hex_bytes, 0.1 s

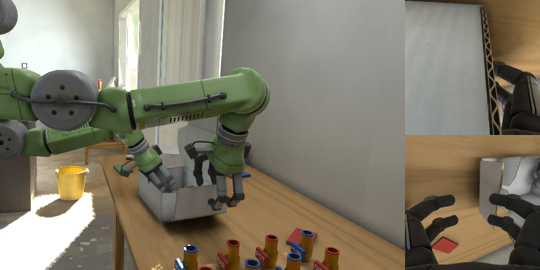R 36 257 725, -18 91 37, -40 -41 82, 47, tips 18 -32 131, 18 31 131, -18 31 130, -18 -31 131. L -95 354 1043, 50 83 26, -45 0 89, 5, tips 18 11 129, 18 -10 128, -18 -10 129, -18 11 129. Base. Camera 372, 1 17 99, 100 -6 0

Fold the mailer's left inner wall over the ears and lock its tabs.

7FC7A88397E77FF7FFA0D800800800800800800800800800800800800800800800800800800FFF800800800800800800800800800800800800800800800
